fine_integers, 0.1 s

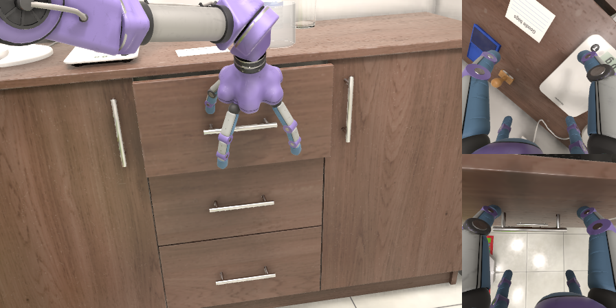R 705 -44 103, 28 37 -89, 34 -90 -27, 195, tips 0 -108 179, 108 2 180, 0 109 179, -109 0 179. L 662 354 341, 27 4 -96, -56 -81 -19, 195, tips 0 110 179, 110 0 179, 0 -110 179, -110 0 179. Camera 120 -779 475, 53 74 -42, 80 -60 -6
70532,-4422,10323,-27312,-4182,-4834,19540,0,-10840,17906,10770,245,17964,0,10944,17897,-10941,-1,17898,66178,35402,34087,-28505,9150,-3700,19540,0,10979,17881,10987,-1,17877,1,-10987,17877,-10987,0,17877

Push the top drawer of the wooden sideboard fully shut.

72427,-847,10430,-27221,-4025,-4885,19540,0,-11483,17757,11436,-796,17681,0,10935,17901,-10935,-1,17900,66220,35434,34039,-28520,9163,-3709,19540,0,10980,17881,10987,-1,17877,1,-10987,17877,-10987,0,17877
